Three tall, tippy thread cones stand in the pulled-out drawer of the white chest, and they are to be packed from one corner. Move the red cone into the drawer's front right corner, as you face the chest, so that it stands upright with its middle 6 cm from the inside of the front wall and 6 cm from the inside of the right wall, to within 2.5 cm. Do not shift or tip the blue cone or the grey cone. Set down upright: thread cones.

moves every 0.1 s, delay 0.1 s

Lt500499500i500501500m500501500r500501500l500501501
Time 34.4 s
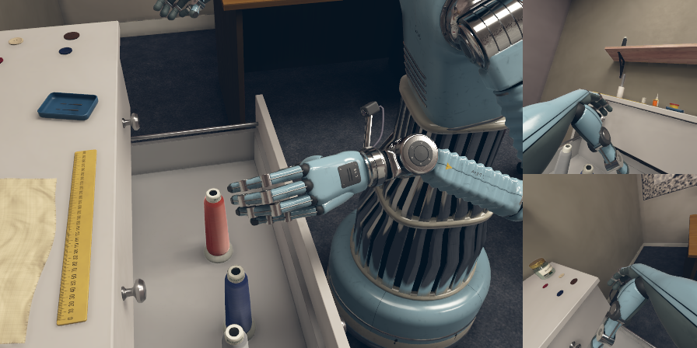C544 R462617486448556436440530574108t516523626i525655627m507655627r489656622l472656603e512575558 L503645393419549534555539574108t516477626i525345627m507345627r489344622l472344603e632663399

L498501502498502499500t500492502i500512500m500512500r500512500l500508503
L495502506494505498500t500490502l500509503
L492504509490508497500t500489500i500512500m500512500r500512500l500512501
L490505512487510496500t500489500i500510500m500510500r500510500l500509499
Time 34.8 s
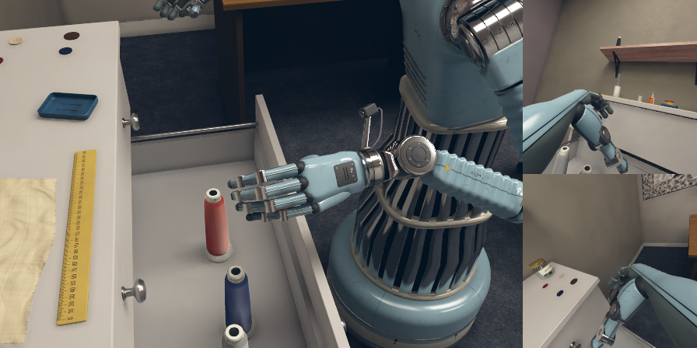C544 R462617485448556436440530574108t516523626i525655627m507655627r489656622l472656603e512575558 L502646395422552535559542568097t516469628i525356627m506356627r489355622l472353607e632662396

L489506513486511496500t500490499i500505500m500505500r500505500l500504499
L489506513486511496500t500492499i500505500m500505500r500505500l500503500
L489506513487511495500t500501498i500501500m500501500r500502500l500501500
L489505513487511495500t500496501i500508501m500505500
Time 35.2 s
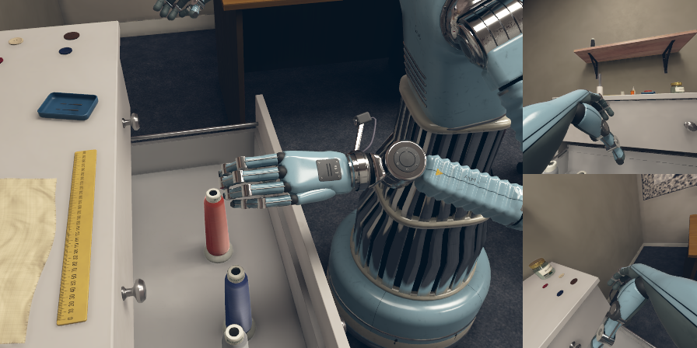C544 R462617485448556436440530574108t516523626i525655627m507655627r489656622l472656603e512575558 L497650400432565535572550548079t516459628i525364627m506363627r489363622l472360606e628654386

L489506513486511495500t500497500i500502500m500501500
L489506513486511496500t500491501i500504500m500502500
L489507513486511496500t500499499i500497499m500499500
L489507513486511496500
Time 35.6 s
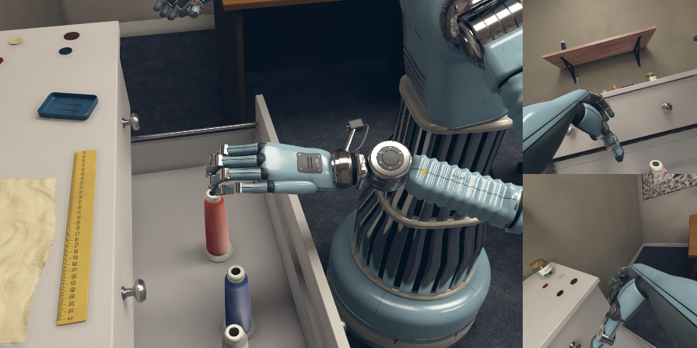C544 R462617485448556436440529574108t516523626i525655627m507655627r489656622l472656603e512575558 L492654406444577529583552520071t516454628i525368627m506366627r489364622l472361606e619641372

L489508513487511495500i500497500
L489507514487511495500
L490507513486511496500
L490508513486511496500
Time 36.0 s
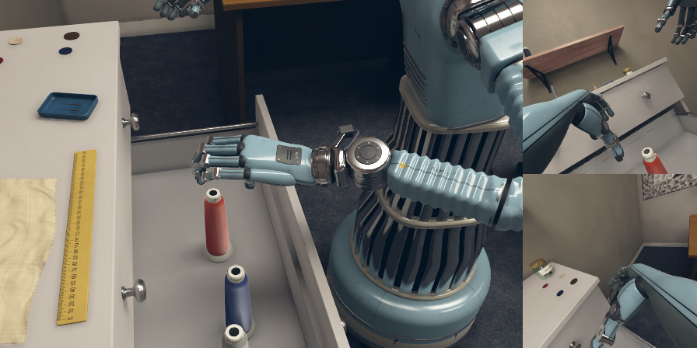C544 R462617485448556436440529574108t516523626i525655627m507655627r489656622l472656603e512575558 L488657411453585522587549498075t516456628i525365627m506365627r489364622l472361606e610631366

L490509513487511495500
L490509513487511495500
L491510513486511496500
L491510512486511496500
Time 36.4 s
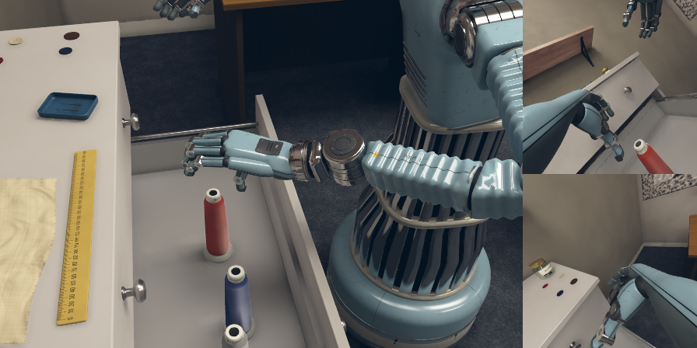C544 R462617485448556436440529574108t516523626i525655627m507655627r489656622l472656603e512575558 L483663417463593509588538471075t516456628i525365627m506365627r489364622l472361606e594615361

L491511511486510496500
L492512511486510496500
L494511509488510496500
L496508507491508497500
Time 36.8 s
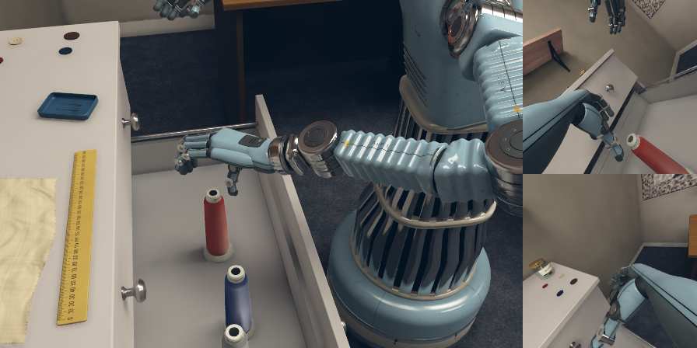C544 R462617485448556436440529574108t516523626i525655627m507655627r489656622l472656603e512575558 L480668420469595496584526453075t516456628i525365627m506365627r489364622l472361606e584609362

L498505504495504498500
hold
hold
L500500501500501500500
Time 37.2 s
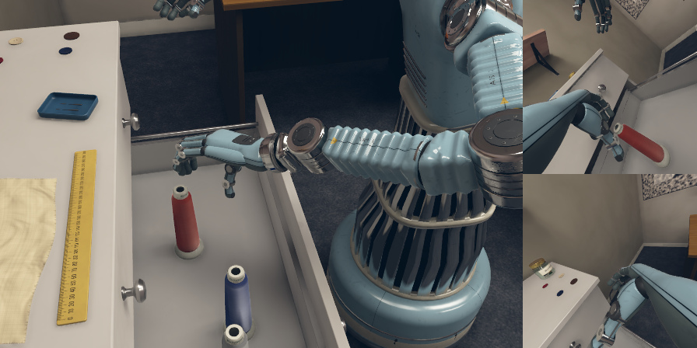C544 R462617485448556436440530574108t516523626i525655627m507655627r489656622l472656603e512575558 L479670421471595491582520447075t516456628i525365627m506365627r489364622l472361606e578606362

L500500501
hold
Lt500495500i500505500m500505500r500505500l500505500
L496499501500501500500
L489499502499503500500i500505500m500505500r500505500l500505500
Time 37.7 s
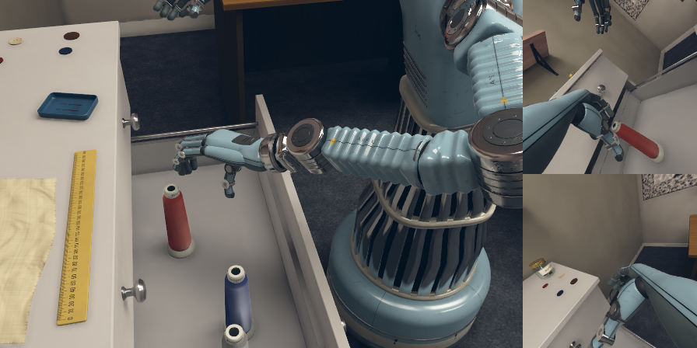C544 R462617485448556436440530574108t516523626i525655627m507655627r489656622l472656603e512575558 L479670421471595491582520446073t516455628i525366627m506366627r489365622l473362606e578606362

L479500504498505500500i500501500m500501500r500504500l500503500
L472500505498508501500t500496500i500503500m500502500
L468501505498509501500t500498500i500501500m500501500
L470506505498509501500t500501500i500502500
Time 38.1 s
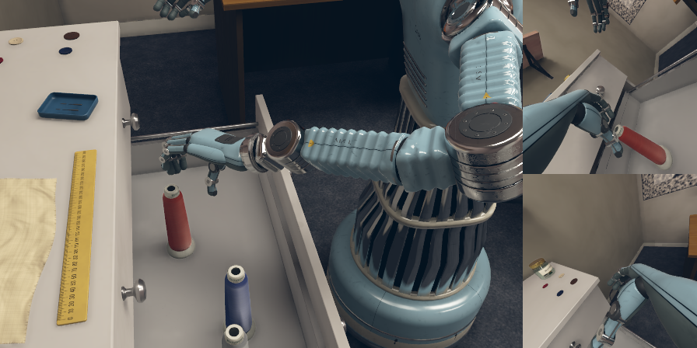C544 R462617485448556436440529574108t516523626i525655627m507655627r489656622l472656603e512575558 L471670423470595492577519439063t516450628i525370627m506370627r489371622l473368606e570604364

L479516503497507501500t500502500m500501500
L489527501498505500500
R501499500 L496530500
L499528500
